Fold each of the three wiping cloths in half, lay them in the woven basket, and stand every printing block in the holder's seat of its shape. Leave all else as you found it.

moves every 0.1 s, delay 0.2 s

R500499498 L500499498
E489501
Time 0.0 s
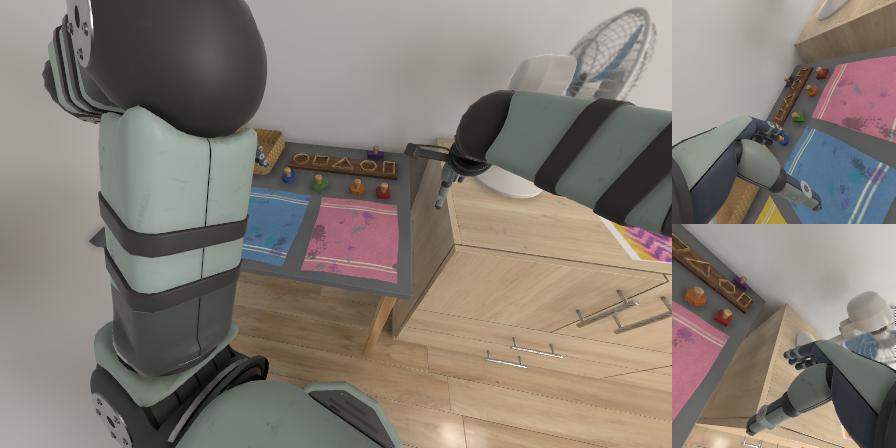C550 R555585348500600500547500588081t513490603i518589604m503590605r489590602e558519259 L451582356499600500453500412081t513510603i518411604m503411605r489410602e478511293 E529550

E464503
L501499499 E433505
R501500499 E410506
E406506
E423505
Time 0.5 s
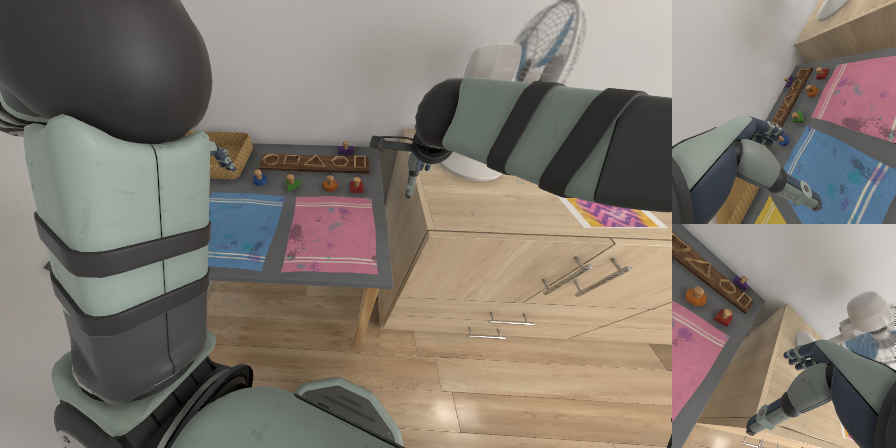C551 R534585356500600499530500595081t513490603i518589604m503590605r489590602e553519269 L430582346499600500469500405081t513510603i518411604m503411605r489410602e467511288 E518550

hold
hold
hold
hold
hold
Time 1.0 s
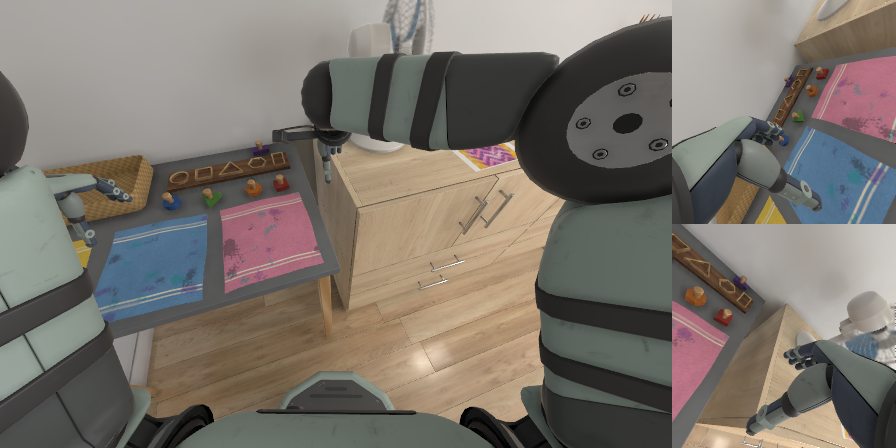C552 R494585361500600500499500600081t513490603i518589604m503590605r489590602e539518284 L399581319499600500500500400081t513510603i518411604m503411605r489410602e452511275 E500552

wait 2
B501502501
B504512504
B509526508
B514539512
B516545515
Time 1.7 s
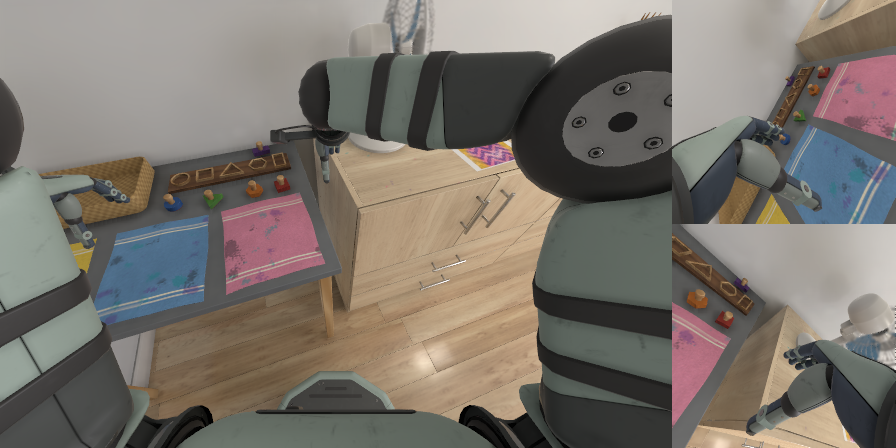C552 R493585361500600500499500600081t513490603i518589604m503590605r489590602e538518284 L398581319498600500501500400081t513510603i518411604m503411605r489410602e451511275 E500552

B516545515
B514538513
B510527509
B504511504
hold
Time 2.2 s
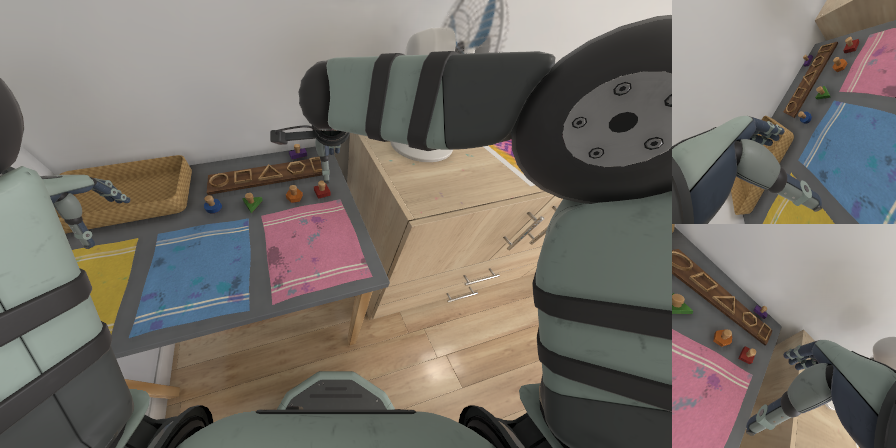C552 R494585361501600499499501600081t513490603i518589604m503590605r489590602e543518283 L399582318500600499501499400081t513510603i518411604m503411605r489410602e456511274 E500552

R505498498
hold
hold
hold
hold
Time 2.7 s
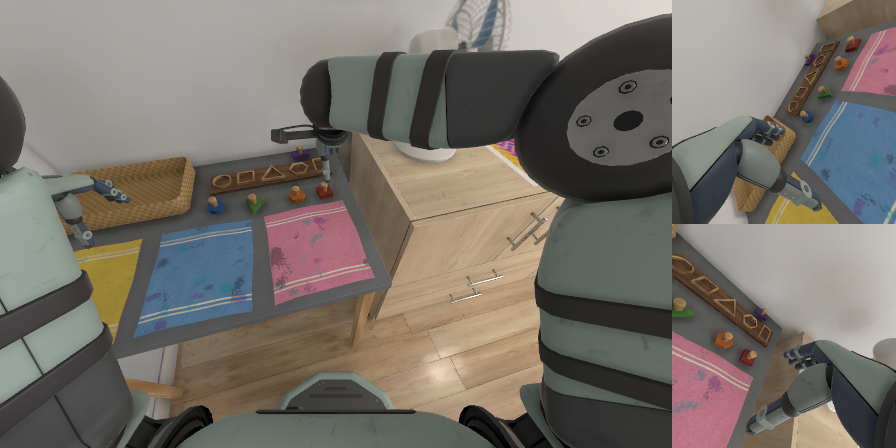C552 R493585361500600500499500600081t513490603i518589604m503590605r489590602e538518285 L398581318499600500501500400081t513510603i518411604m503411605r489410602e451511275 E500552

hold
hold
hold
hold
L500501500
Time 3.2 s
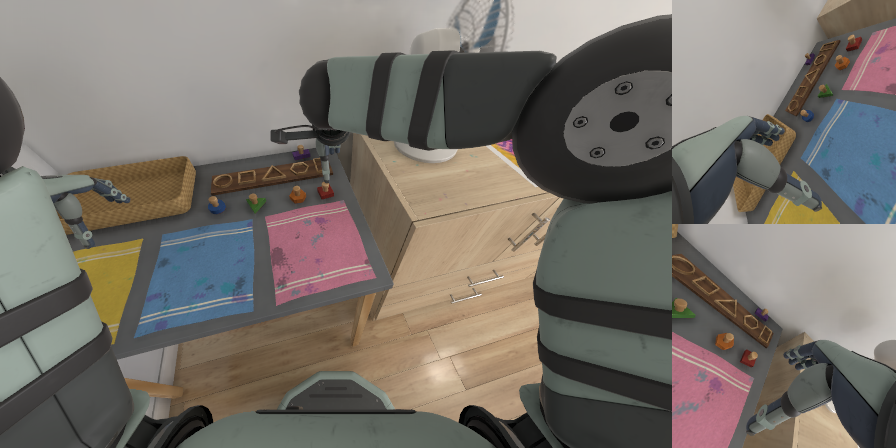C552 R494585361500600500499500600081t513490603i518589604m503590605r489590602e539518284 L398581318499600500501500400081t513510603i518411604m503411605r489410602e452511275 E500552

L502503501500499499500
L504507504499498499500e499501501
L505512506498497498500e499500500
L507515508498496497500e498501502
L509520511497495497500e498501503
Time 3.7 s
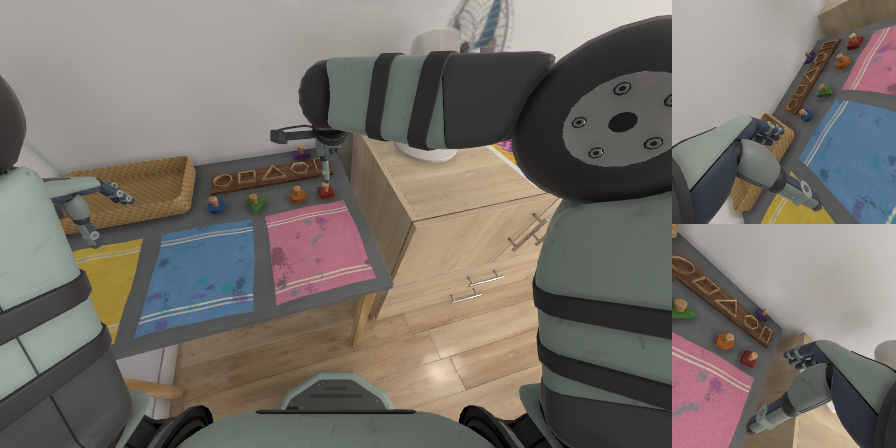C552 R494585361500600500499500600081t513490603i518589604m503590605r489590602e539518284 L399584320501600498503498400081t513510603i518411604m503411605r489410602e452511275 E500552

L512524512496494497500e498501502
L516526513496494497500e498501502
L519527513496494497500e498501502
L522528512496494498500e498501503
L525527511496494499500e499501502
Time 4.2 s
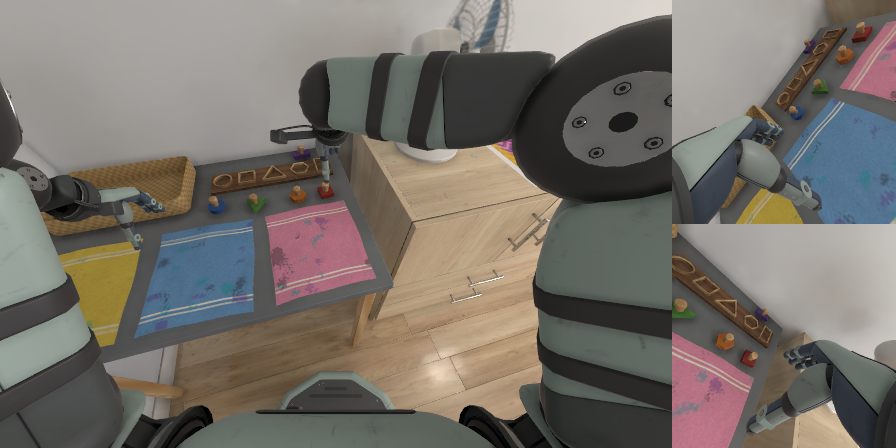C552 R494585361500600500499500600081t513490603i518589604m503590605r489590602e539518284 L406597327508599492513491401081t513510603i518411604m503411605r489410602e451511276 E500552

L529527511496495500500e499501502
L532525510497495500500e499502502
L534522508498496501500e499501501
L536519506498497502500e500501501
L536515504499498503500e500500501
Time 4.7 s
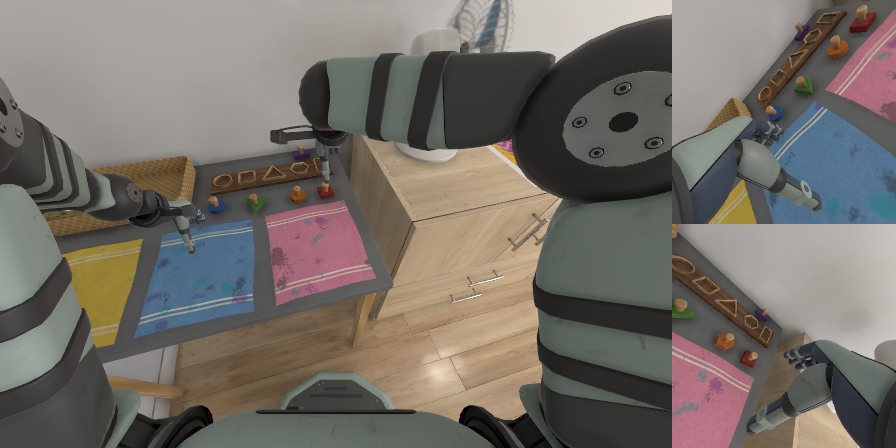C552 R494585361500600500499500600081t513490603i518589604m503590605r489590602e539518284 L421613334511598486523484404081t513510603i518411604m503411605r489410602e450512276 E500552

L536510503501498503500e500500500
L535506502502499504500e500500500
L533502502503500504500e501500500
L532499501504501503500e501500499
L530496500505501503500e500500499
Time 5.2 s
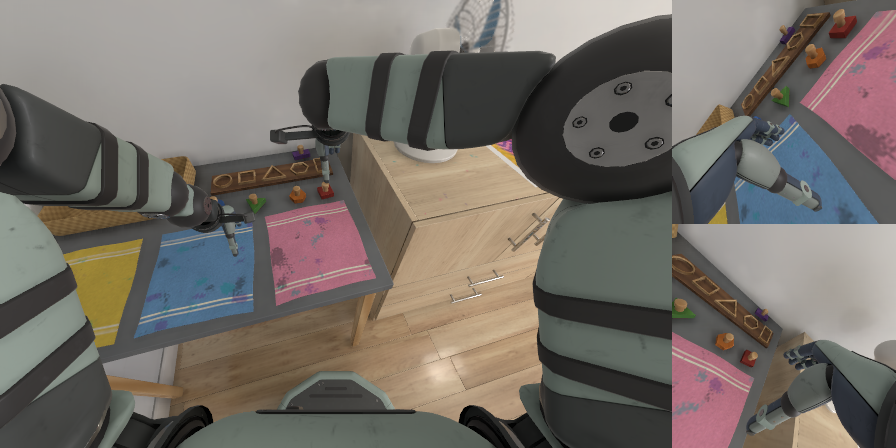C552 R493585361500600500499500600081t513490603i518589604m503590605r489590602e539518284 L440619336506599487527486405081t513510603i518411604m503411605r489410602e450511276 E500552

L527494500505501503500e499500500
L524493500505501502500e500500500
L520493499505501502500e500500500
L516493499504501501500
L512494499503501501500e500500500
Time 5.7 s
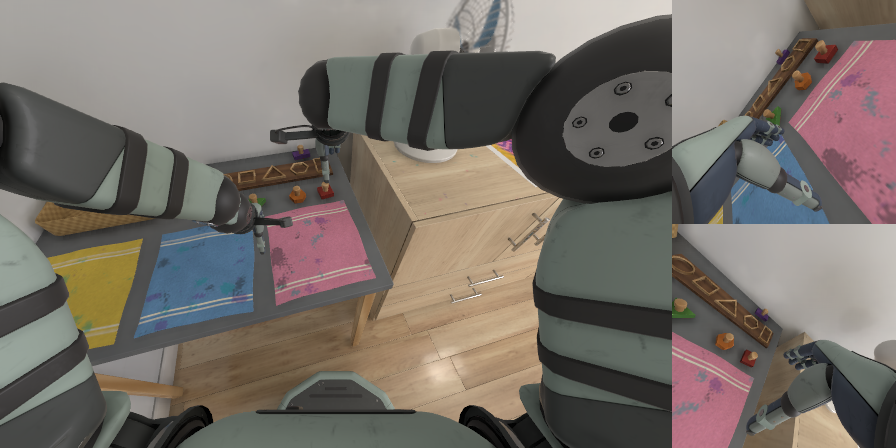C552 R493585361500600500499500600081t513490603i518589604m503590605r489590602e539518284 L455617338501600496526496404081t513510603i518411604m503411605r489410602e450511275 E500552

L508496499502501501500e498501501
L504498499e499501502
hold
hold
hold
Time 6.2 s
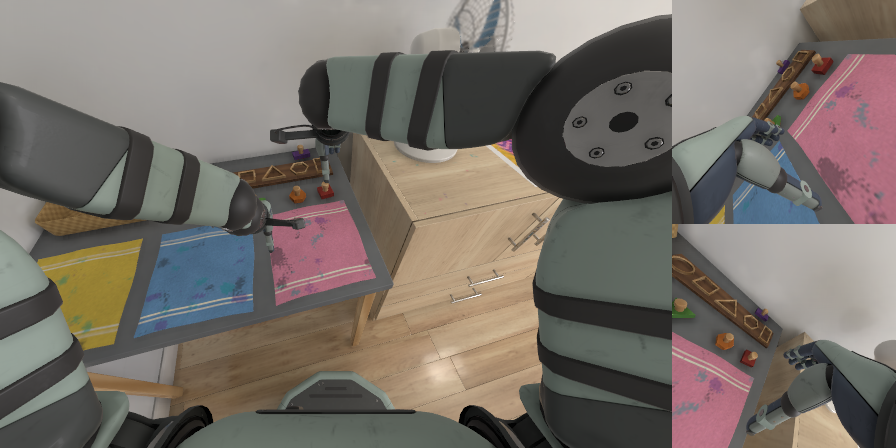C552 R493585361500600500499500600081t513490603i518589604m503590605r489590602e539518284 L459615338500600500525500403081t513510603i518411604m503411605r489410602e450510274 E500552

hold
hold
L501499498
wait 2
L500499499
hold
R501500499
R503507496500498500500 L501500499
R505516493500496500500 L501502499
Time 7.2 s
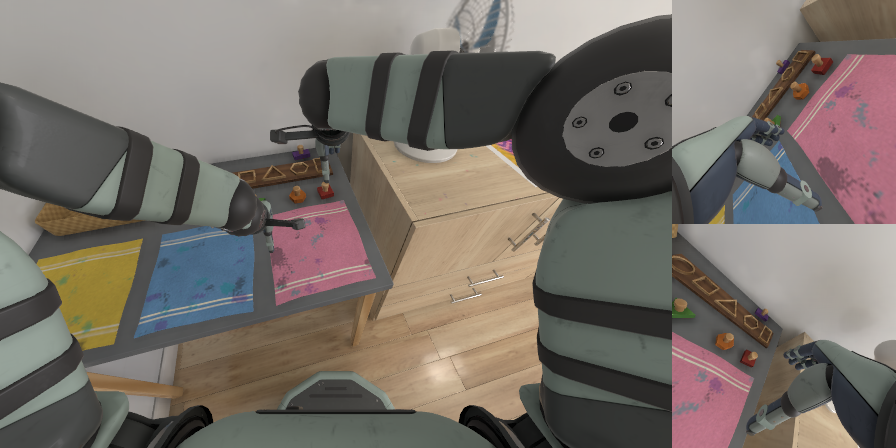C552 R493585361500600500499500600081t513490603i518589604m503590605r489590602e539518284 L459615337500600500525500403081t513510603i518411604m503411605r489410602e450510274 E500552

R506521492500494500500 L501503499
R507524492500493500500 L500503499
R507524492500494501500 L500503499
R507524492500494500500 L500503499
R507524492500494500500 L500503499501500500500
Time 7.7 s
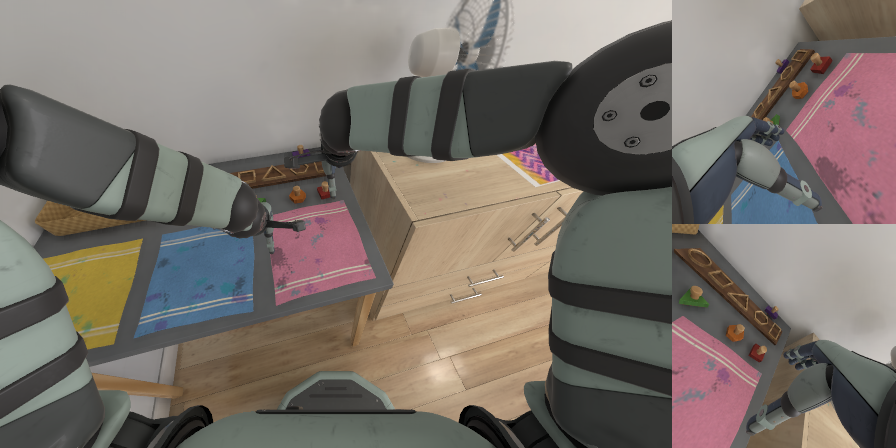C552 R496595358500600500489501599081t513490603i518589604m503590605r489590602e544519286 L459616337500600500525500403081t513510603i518411604m503411605r489410602e450511275 E500552

R506523491500494500500 L500503499
R506523491501493500500 L501503499
R507523492501493500500 L501503499
R507524492500494501500 L500503499
R506523492500494501500 L500503499
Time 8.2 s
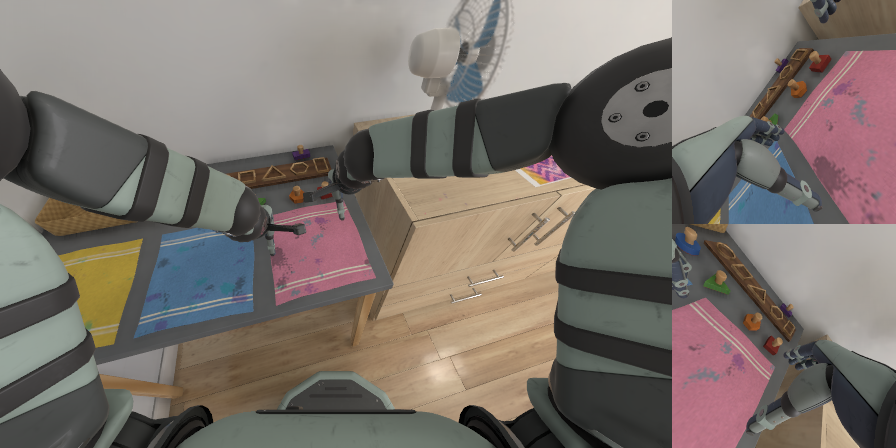C552 R500609354500600500477500597081t513490603i518589604m503590605r489590602e550521290 L459618337500600501525501403081t513510603i518411604m503411605r489410602e451512276 E500552

R506521493500495500500 L500503499
R505516494500496500500 L500502499
R503509496500497500500
R501502498
hold
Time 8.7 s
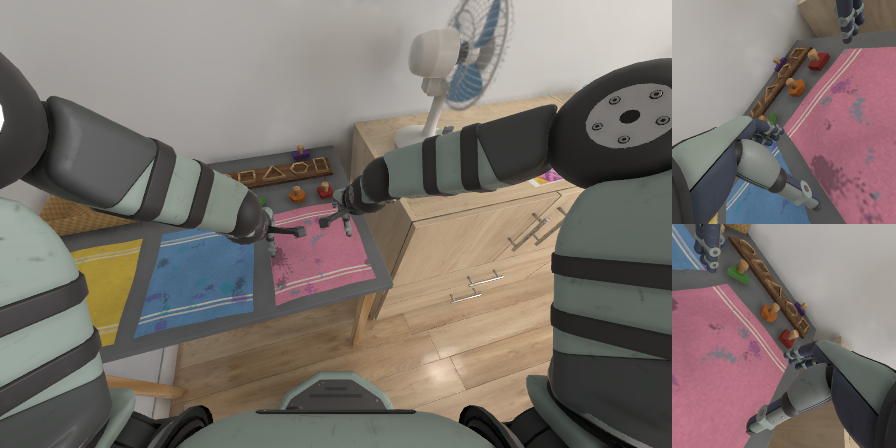C552 R503620350500600500468500595081t513490603i518589604m503590605r489590602e554525294 L459620337500600501525501403081t513510603i518411604m503411605r489410602e451513278 E500552

hold
hold
hold
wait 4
R503508500 L503508501
R506518502 L505518504
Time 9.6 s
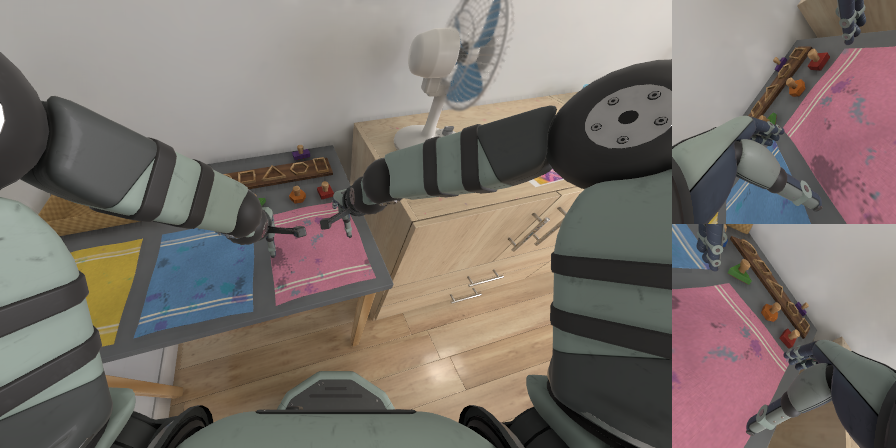C552 R503620350500600500467500595081t513490603i518589604m503590605r489590602e554526294 L459620337500600501525501403081t513510603i518411604m503411605r489410602e451513278 E500552

R508527503 L507527507500500499500
R508531504 L507531507
R505528502 L505527504
R502520500 L502519500
R500513499 L500513498
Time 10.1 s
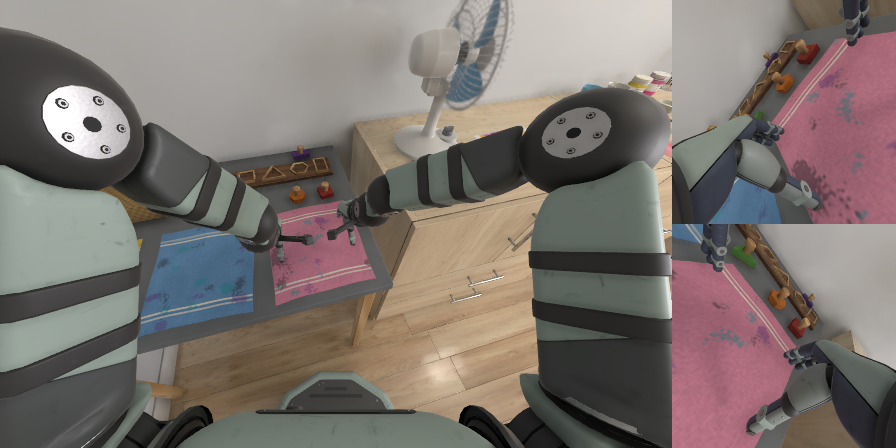C552 R506633352500600500467500595081t513490603i518589604m503590605r489590602e554532299 L462633340500600500525500403081t513510603i518411604m503411605r489410602e455520287 E500552

R500509498 L500509499
R500505499 L500505499
R500503499 L500504499
hold
hold
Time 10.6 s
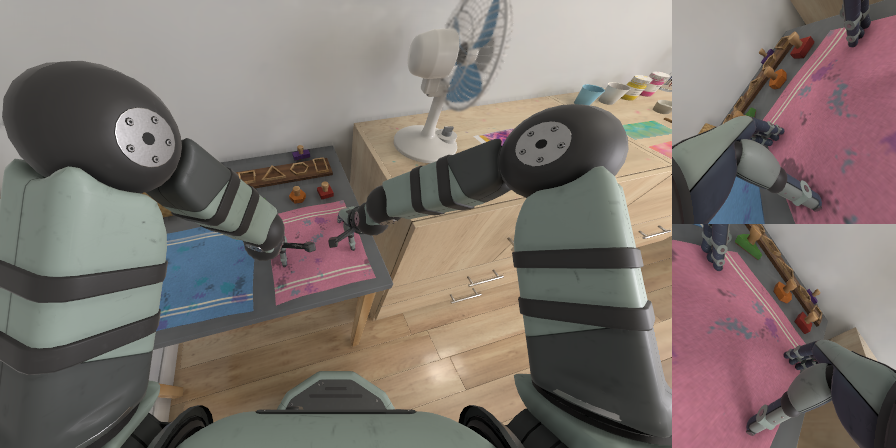C552 R506638353499600501467499595081t513490603i518589604m503590605r489590602e553537303 L462638341500600502525502403081t513510603i518411604m503410605r489410602e457526293 E500552

Rt500502501i500498501m500497501r500498500 L500503499t500498501i500502501m500502501r500502500
Rt500506502i500496501r500495500 L500503499498501500500t500494502i500503501m500503501r500505500
R500502499499499499500t500519504i500490503m500493501r500494500 Lt500482504i500510503m500507501r500507500
Rt501532503i499484503m500489501r500495500 Lt501469503i499516503m500511501
Rt501535502i499482503m501486501r500496500 L500503499499501499500t501465502i499518503m501514501r500504500
Rt501533501i499485502r500497500 Lt501468501i499516502r500503500
R500504501500499500500t502527498i500488500m500492500r500496500 Lt502471499i500513501m500509500r500504500
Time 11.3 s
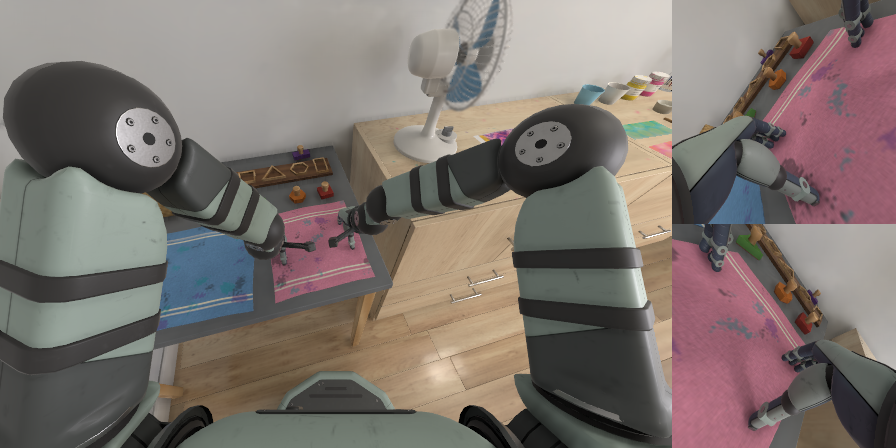C552 R506638353500600501467499594075t512496605i518581607m503587605r490584602e553537303 L462638342500600502524502403077t512504605i518417606m503413605r490416602e457526293 E500552

Rt502523497i500490499r500496500 Lt502474497i500511499m500506499r500504500
Rt502520496m500496499r500496500 L499505502500501500500t502476496i500511499r500504500
R500506502t502519495i500494498m500496499r500496500 Lt502477496m500503500r500504500
Rt503523491i500486496m500487498r500495500 Lt502480495i500508498m500504500r500504500
R501505501500499500500t503523491i500479494m500481498r500494500 Lt502482494i500513497m500507500r500505500
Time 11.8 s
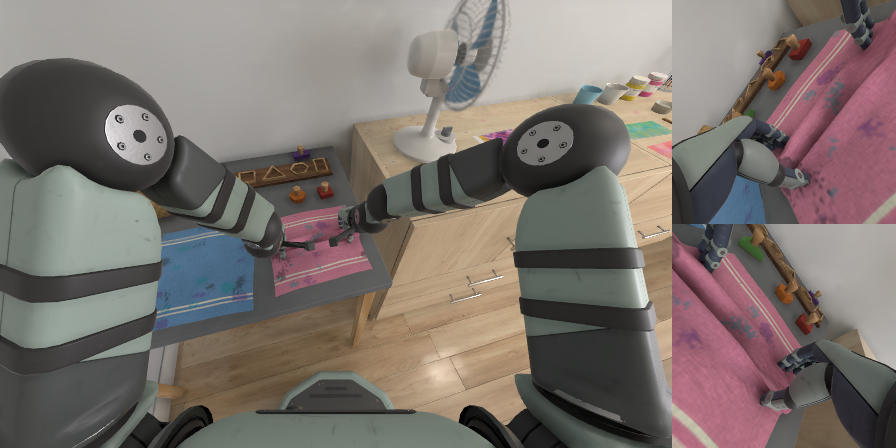C551 R506637353500600500466500594040t512517607i517566607m503573606r490578602e553537304 L463637342501600501523500403044t512486607i517432607m503428605r490422602e456525293 E500552

R501504498t500506497i500488497m500487499r500496500 L499505497499501501500t501497498i500505498m500504500r500503500
Rt499489503i500497499m500496500r500492500 Lt500509501m500505500r500508500
R502503495499499499500t498473506i500510501m500508501r500494500 Lt499521503i500496500m500501500
Rt498482505i500503501m500503502r500489500 Lt499516502i501499500m500505500r500508500
Rt499487502i500506501m500505501r500495500 Lt499514501i501496500m500502500r500501500
